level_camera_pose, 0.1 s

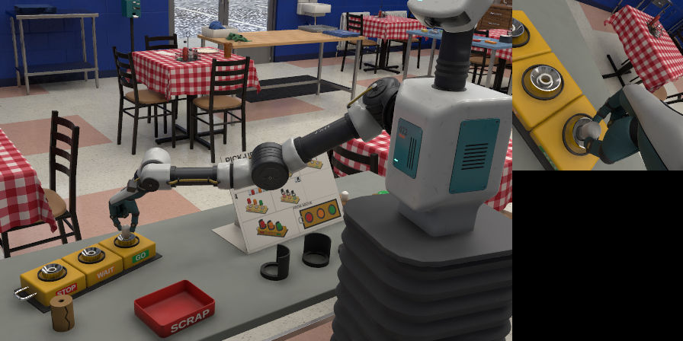R -338 755 1439, 5 100 -1, -95 6 31, 14, tips 16 25 124, 16 64 126, 7 45 69, -10 42 61, -22 41 56. Base. Camera 854, 2 37 93, 100 -4 0
R415689610505600499405506531014t500500500i500500500m500500500r500500500l500500500 B500500500

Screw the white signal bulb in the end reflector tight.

R415689610506600499405506531018t495498500i505503500
